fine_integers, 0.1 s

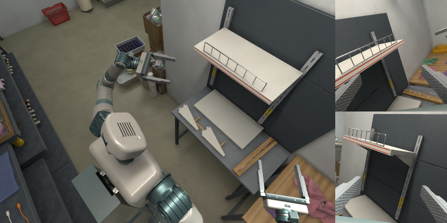R 474 -434 586, 81 59 -7, 59 -80 8, 128. L 493 206 654, 56 -82 -10, -82 -54 -16, 128. Base. Camera 45 -283 1343, 33 40 -86, 72 -69 -4
47438,-43411,58579,-19354,-7169,-18511,12800,49343,20570,65429,16926,-10809,16664,12800,0,0,0

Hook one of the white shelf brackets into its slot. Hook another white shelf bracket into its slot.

47387,-43336,58631,-19357,-7189,-18530,12800,49299,20656,65435,16902,-10804,16680,12800,864,-2211,210
